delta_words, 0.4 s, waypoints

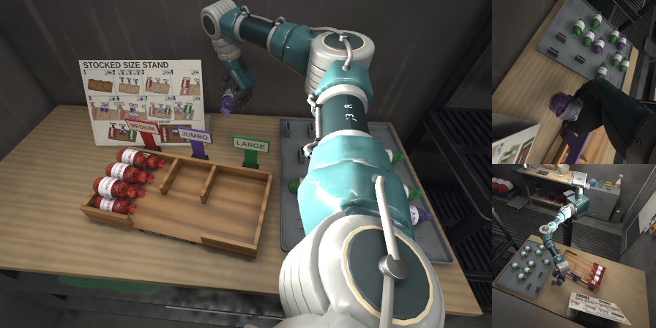R -43 423 645, -40 91 10, 89 41 -21, 33, tips 16 14 125, 15 78 125, 6 45 63, -10 43 56, -22 42 51. Base. Head -55 48. Camera 1471, 0 75 66, 100 0 0

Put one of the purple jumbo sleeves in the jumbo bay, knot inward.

R left 2 up 2 near 2 tipright 1 close 15t500518497i502482497m500500500r500500500l500500500 B511603501 E501500
